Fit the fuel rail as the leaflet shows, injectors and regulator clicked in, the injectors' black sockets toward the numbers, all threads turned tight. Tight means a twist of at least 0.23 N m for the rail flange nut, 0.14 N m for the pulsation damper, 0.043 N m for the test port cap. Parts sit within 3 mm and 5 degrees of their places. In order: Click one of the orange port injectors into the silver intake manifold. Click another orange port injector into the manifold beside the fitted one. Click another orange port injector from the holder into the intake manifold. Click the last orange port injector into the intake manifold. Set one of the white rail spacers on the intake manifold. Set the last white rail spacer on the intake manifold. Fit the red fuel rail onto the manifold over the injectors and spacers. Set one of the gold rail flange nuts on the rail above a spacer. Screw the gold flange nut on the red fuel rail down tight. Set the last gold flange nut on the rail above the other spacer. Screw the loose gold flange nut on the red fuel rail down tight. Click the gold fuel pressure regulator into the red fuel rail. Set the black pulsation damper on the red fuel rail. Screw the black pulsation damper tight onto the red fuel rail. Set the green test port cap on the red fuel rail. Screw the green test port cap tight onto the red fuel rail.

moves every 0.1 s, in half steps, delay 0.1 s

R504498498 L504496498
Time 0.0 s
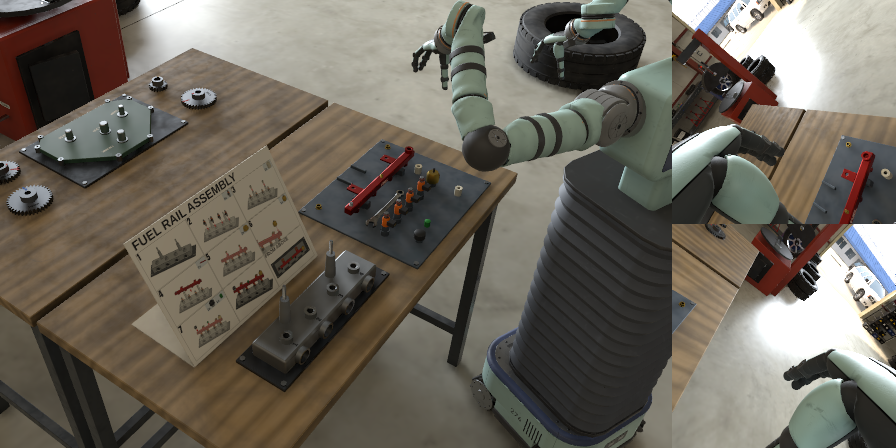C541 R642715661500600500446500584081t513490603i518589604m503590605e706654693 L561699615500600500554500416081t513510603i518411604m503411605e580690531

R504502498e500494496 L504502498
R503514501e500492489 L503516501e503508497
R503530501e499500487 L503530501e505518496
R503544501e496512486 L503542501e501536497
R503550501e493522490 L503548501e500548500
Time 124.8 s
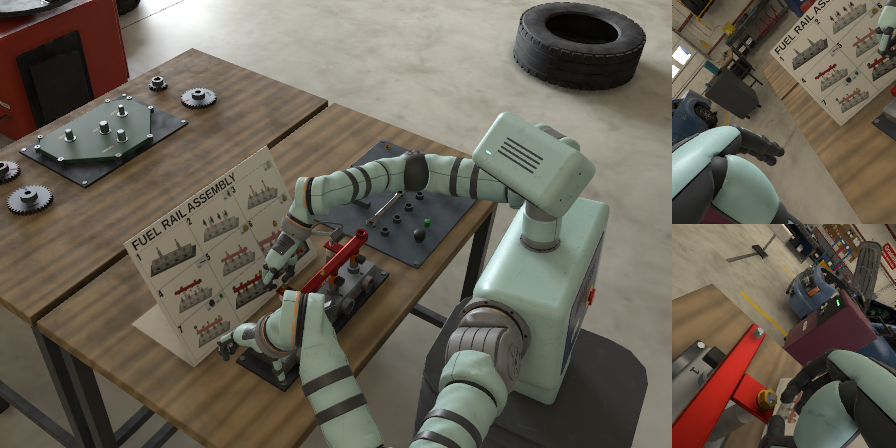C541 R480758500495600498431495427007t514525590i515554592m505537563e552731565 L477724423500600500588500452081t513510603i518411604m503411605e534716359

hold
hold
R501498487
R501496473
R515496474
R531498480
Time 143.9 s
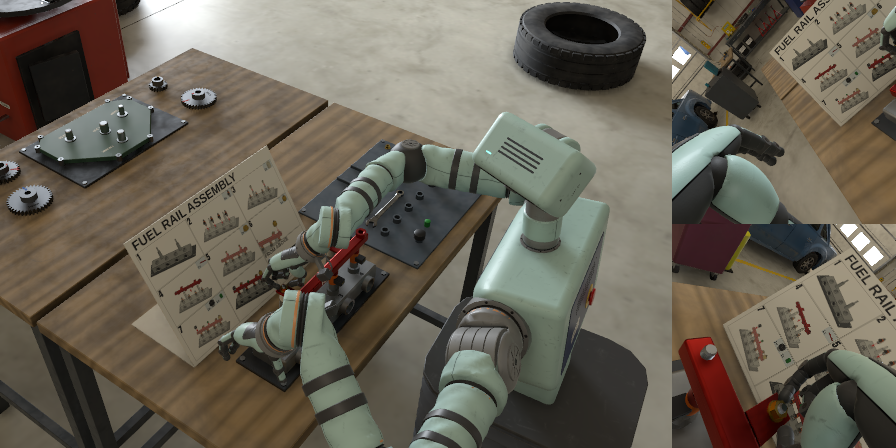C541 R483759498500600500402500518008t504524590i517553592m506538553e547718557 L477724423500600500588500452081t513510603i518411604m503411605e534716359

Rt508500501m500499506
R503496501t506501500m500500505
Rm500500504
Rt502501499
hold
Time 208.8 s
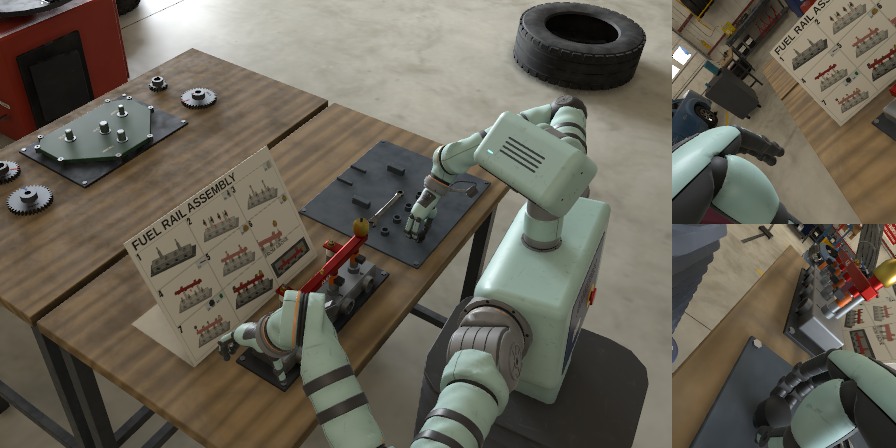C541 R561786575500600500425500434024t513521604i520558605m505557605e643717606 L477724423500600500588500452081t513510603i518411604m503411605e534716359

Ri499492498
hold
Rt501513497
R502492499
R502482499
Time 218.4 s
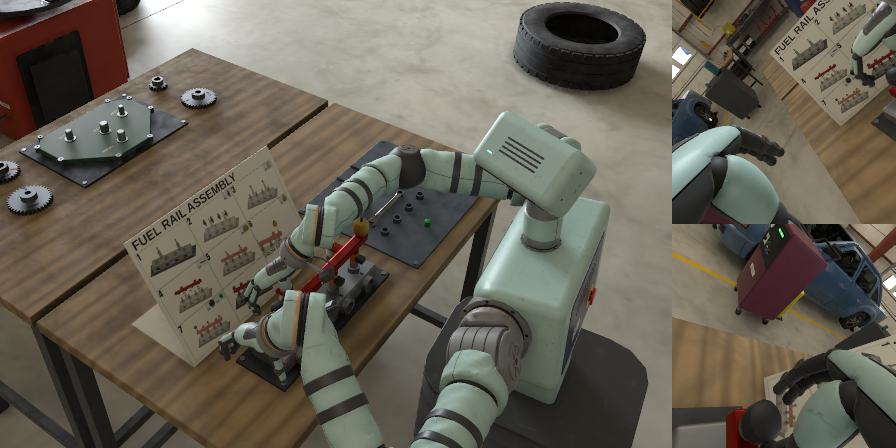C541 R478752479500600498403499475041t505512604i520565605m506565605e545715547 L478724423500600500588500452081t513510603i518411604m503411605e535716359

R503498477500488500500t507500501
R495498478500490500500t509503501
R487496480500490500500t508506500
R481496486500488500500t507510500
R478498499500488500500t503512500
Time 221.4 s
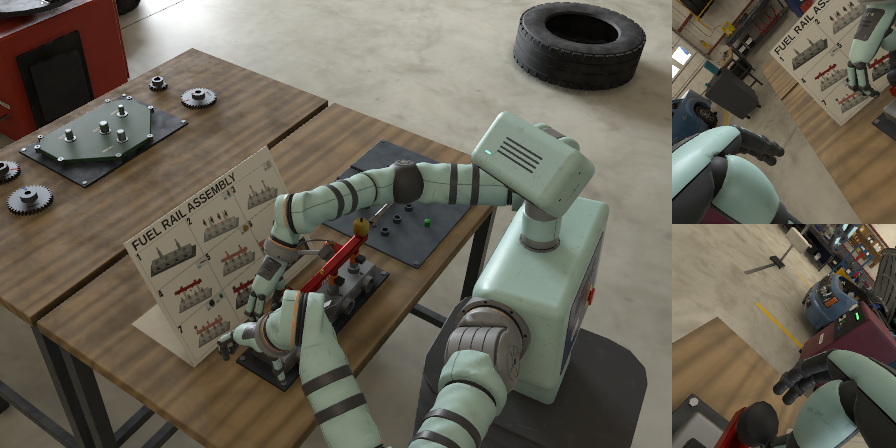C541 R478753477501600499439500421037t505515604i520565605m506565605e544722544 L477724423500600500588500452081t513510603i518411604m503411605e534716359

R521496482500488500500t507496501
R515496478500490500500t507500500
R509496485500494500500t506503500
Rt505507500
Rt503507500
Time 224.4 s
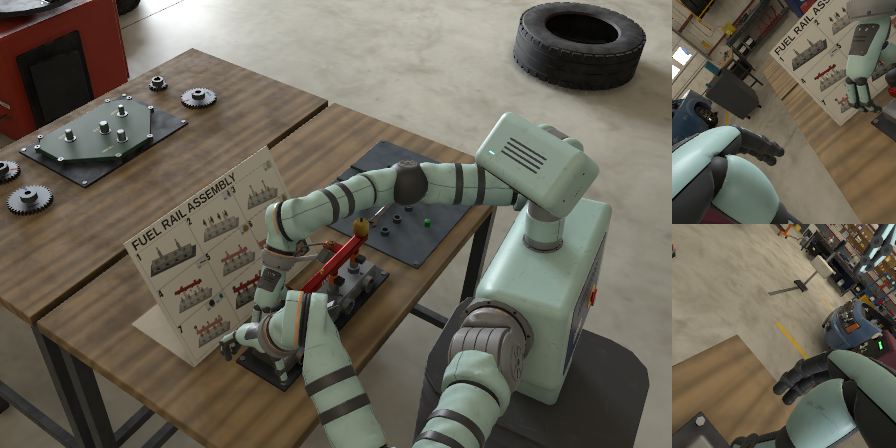C541 R479753470502600499455500411049t527503604i520565605m506565605e543717536 L478724423500600500588500452081t513510603i518411604m503411605e534716359

R482498523501496502500t484520499e501492497
R489498529501494502500t480520499e500494511
R496498532t476519499e499494522
R502498530t474516499e501496528
R506498524499494498500t472511499
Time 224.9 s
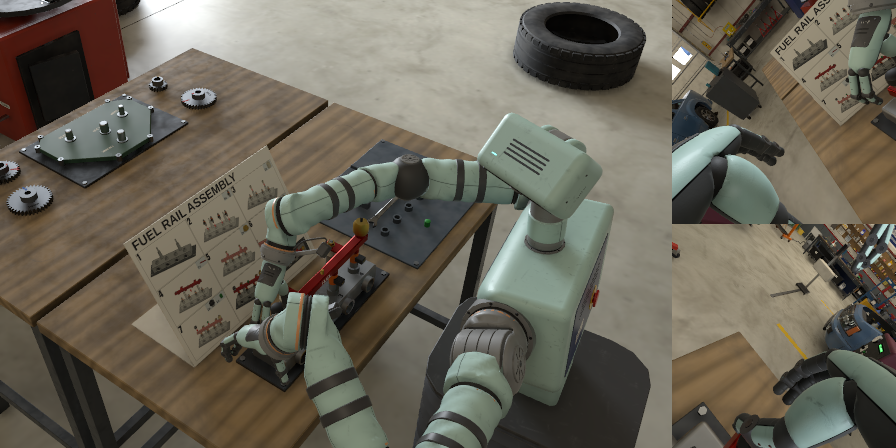C541 R479753473501600499457500410035t532518603i520565605m506565605e544715539 L478724422500600500588500452081t513510603i518411604m503411605e534716359

R511498515t472506498
R511498506500494500500t472502498
R507498497500494500500t474498498
R504498489t474496497
R499498494t475495497
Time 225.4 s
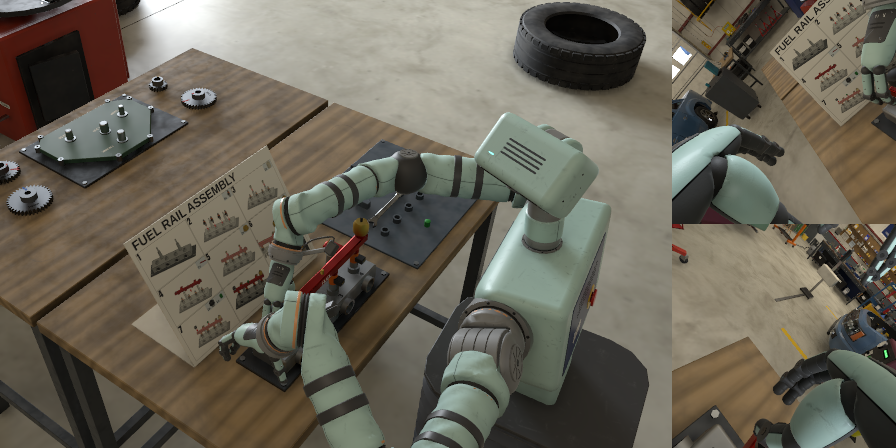C541 R483753473502600498460499408030t516522603i520565605m506565605e544715544 L478724423500600500588500452081t513510603i518411604m503411605e534716359

Rt478496497
Rt480496497
Rt481496497
R491498510501496502500t481495497
R489498516501490502500t481494497
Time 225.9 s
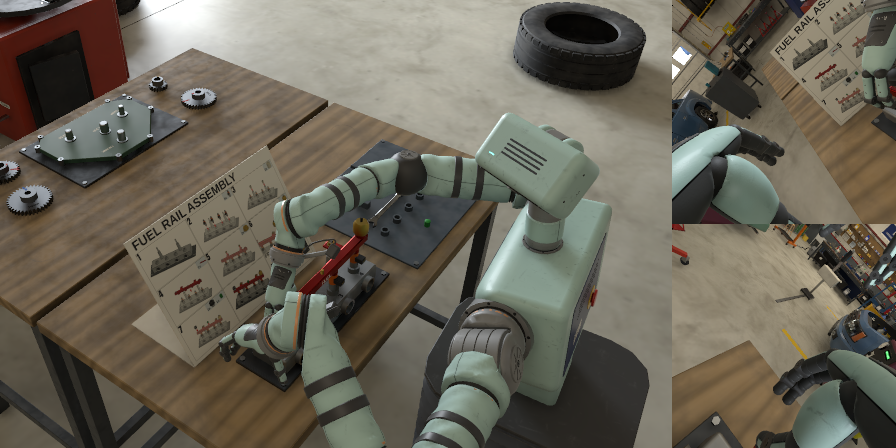C541 R484753471502600498460499408035t511518604i520565605m506565605e544715543 L478724423500600500588500452081t513510603i518411604m503411605e534716359

R488498523501482502500t481494497
R488498527502476504500t480492497
R484498533502472504500t479490497
R482500538502468504500t478489497
R486500528502468504500t481495497
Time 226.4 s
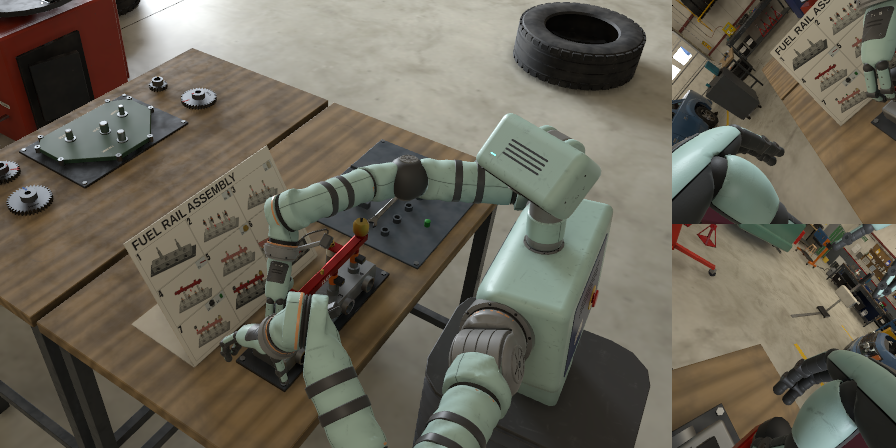C541 R482752476501600499478499402043t504510603i520565605m506565605e544717541 L478724423500600500588500452081t513510603i518411604m503411605e534716359

R494498516503474503500t505501501e499488468
R502494510503480501500t516504503e501482471
R507492506501488502500t516505503e500490480
Rt510503501e500498491
Rt505502500
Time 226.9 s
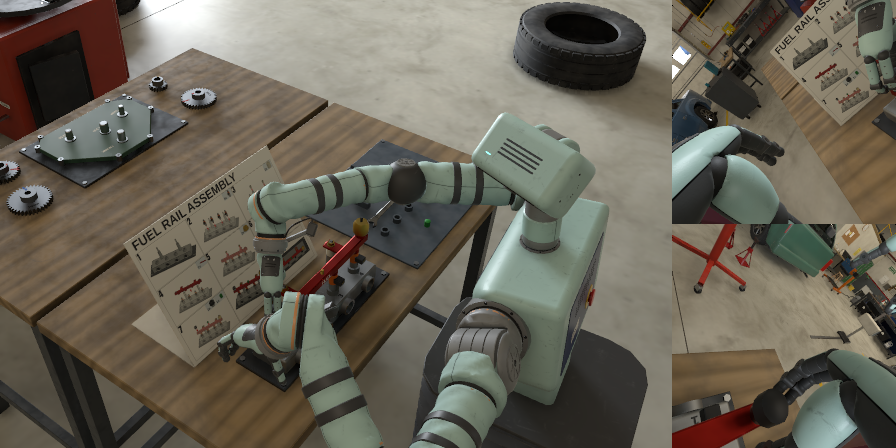C541 R480753479500600500497500400041t510512604i520565605m506565605e543715535 L478724423500600500588500452081t513510603i518411604m503411605e534716359

Rt502501500
R503498503
hold
R508496499
R515496494500502500500
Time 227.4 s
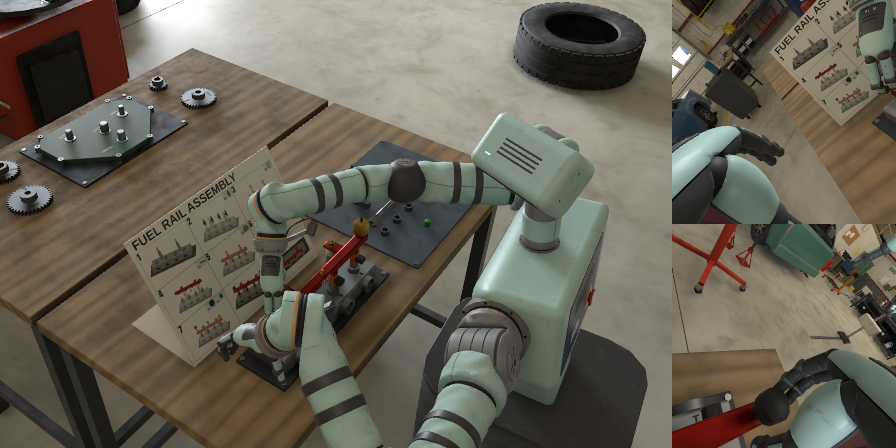C541 R480753479500600500497500400040t512513604i520565605m506565605e543715535 L477724423500600500588500452081t513510603i518411604m503411605e534716359

R515496494
R508496499500502500500
hold
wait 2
Rt500505500i500495500m500495500
hold
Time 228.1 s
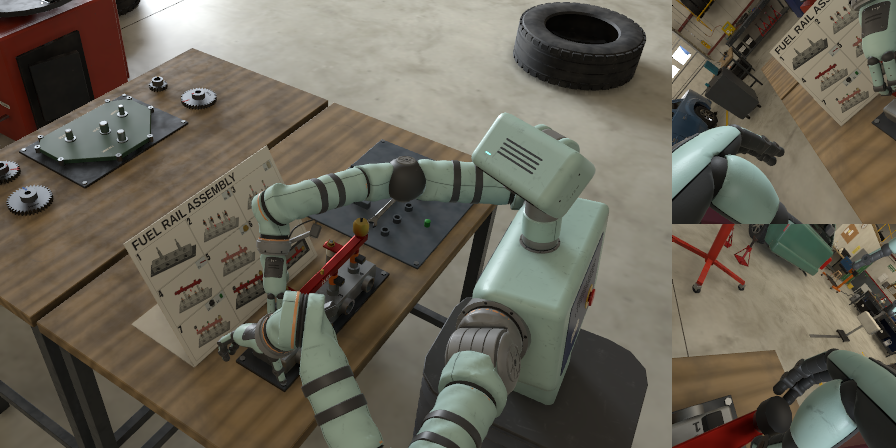C541 R481753478500600500495500400040t512513604i520565605m506565605e543715537 L477724423500600500588500452081t513510603i518411604m503411605e534716359

Rt500505500i500495500m500495500
Rt500504500i500496500m500495500
Rt500504500i500496500m500495500
Rt500504500i500496500m500495500
Rt500499500i500496500m499500500
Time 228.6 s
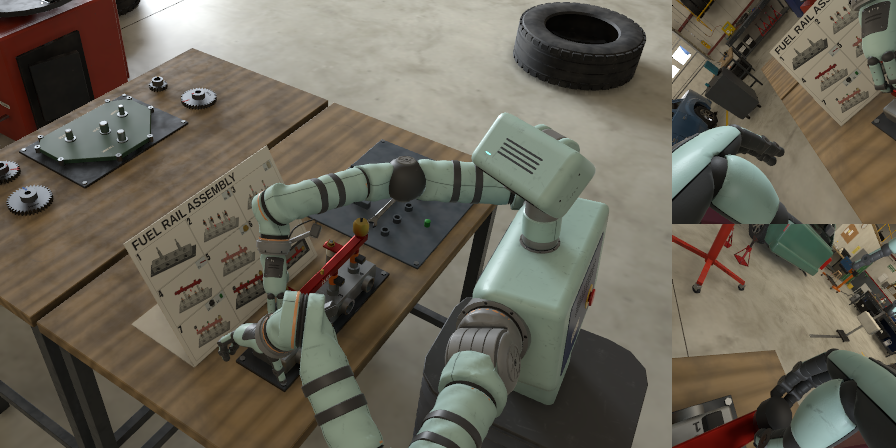C541 R481753478500600500495500400026t513519605i520558605m506558606e543715537 L477724423500600500588500452081t513510603i518411604m503411605e534716359

Rt501506499i499498500m500497499
Rt502520494i499492497m499491496
Rt503530489i498487496m499486494
Rt502523492i499490497m500489496
Rt502523493i498489497m500488496
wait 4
Re500510491
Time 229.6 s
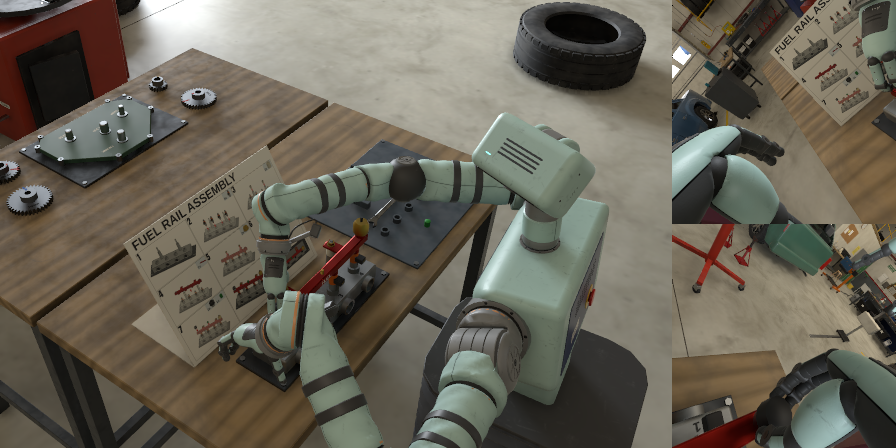C541 R481753478500600500495500400022t513521604i520556605m505556605e543715537 L477724423500600500588500452081t513510603i518411604m503411605e534716359

hold
R505496502500520500500
R505496502500550500500t502525491i499488496m500488495
R505498502500566500500
R505498502500572500500t503528489i498487496m500486494
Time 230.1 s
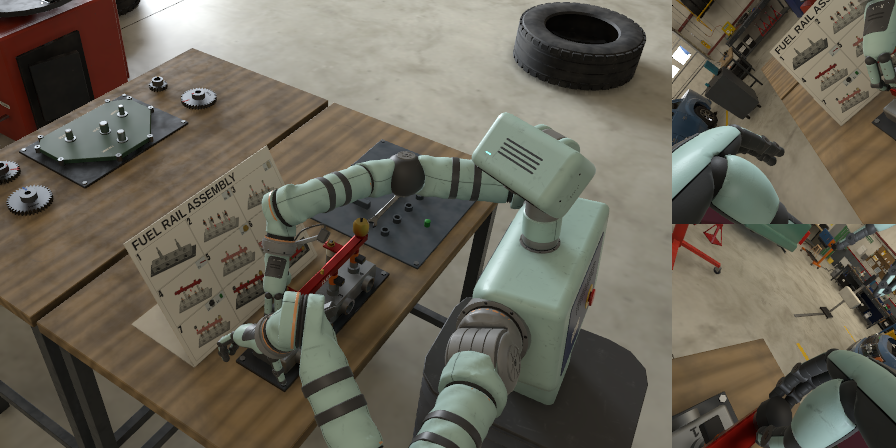C541 R481753478500600501471501404022t512521604i520556605m505556605e544716543 L477724423500600500588500452081t513510603i518411604m503411605e534716359

R505496502500572500500t504531487i497486495m499484493
R504496500498572501500t505532487i497485495
R503496501498574501500
R503496503500574500500
R503496501502572499500
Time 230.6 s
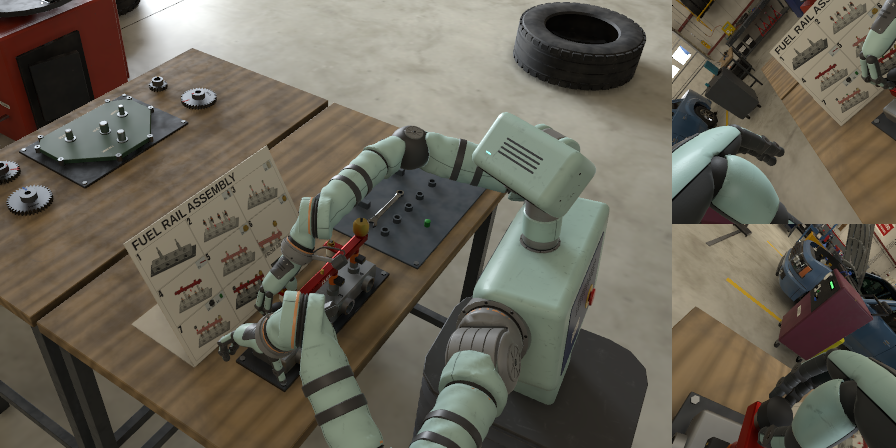C541 R482753478500600500417500445022t511522604i520556605m505557605e546705551 L477724423500600500588500452081t513510603i518411604m503411605e534716359

R503496501500572500500
R505496502500574500500e500470450
R505496502500574500500t506531486m499483492
R505496502500554500500
R505496502500524500500
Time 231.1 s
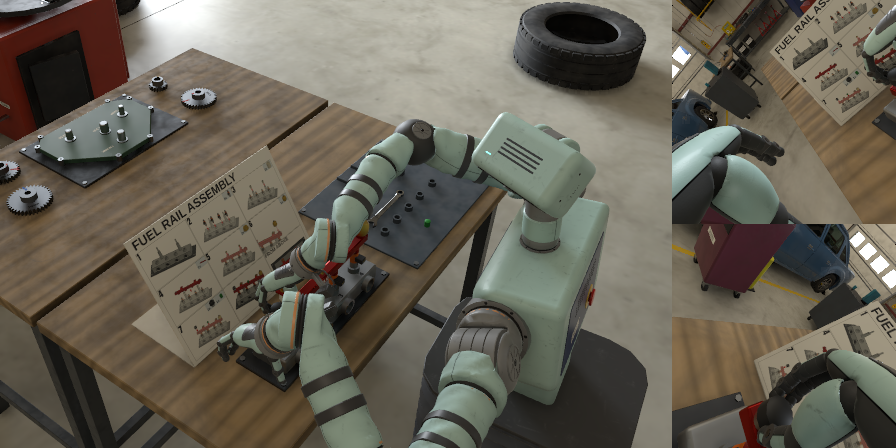C541 R482753478500600500400500509021t512522604i520556605m505557605e547693539 L477724423500600500588500452081t513510603i518411604m503411605e534716359

R505496502500506500500
hold
hold
R504496500500500500500
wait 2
Rt505530487i497483494
hold
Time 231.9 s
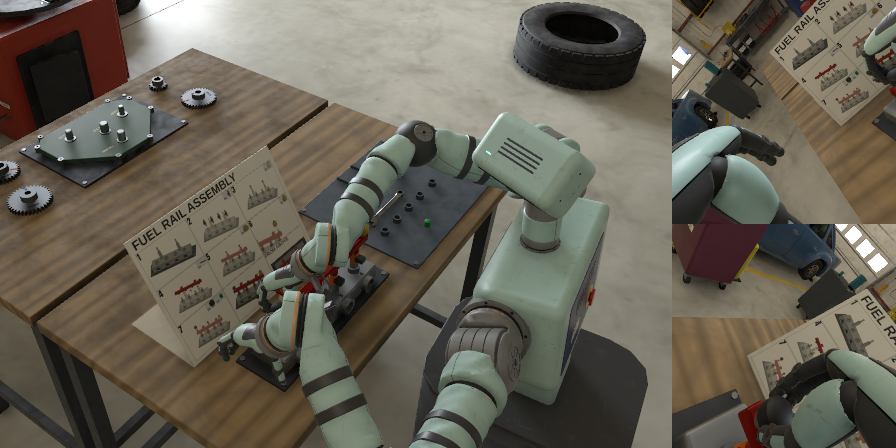C541 R482753478500600500401500515021t512522604i520556605m505557605e547692536 L477724423500600500588500452081t513510603i518411604m503411605e534716359

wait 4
Rt503521493i499489497m500489496
Rt501505499i500497499m500497499
Rt500499500i500501500m500501500
Rt500499500i499501500m500501500
Rt500498500i499501500m500501500
Rt500498500i500502500m500502500
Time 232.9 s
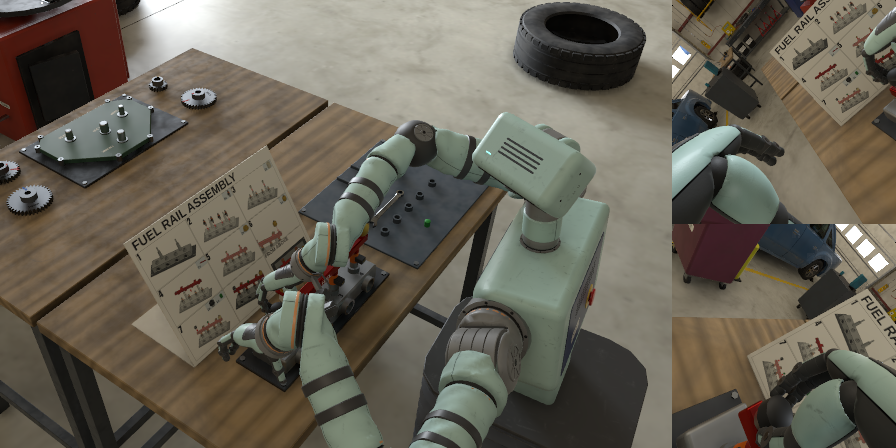C541 R482753478500600500401500515026t512520604i520559606m504559606e547692536 L477724423500600500588500452081t513510603i518411604m503411605e534716359

Rt500495500i500504500m500504500
Rt501497500
Ri500501500m501501500
Rt501500500
Rm501499499
hold
Rm500499500
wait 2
R503496501500496500500
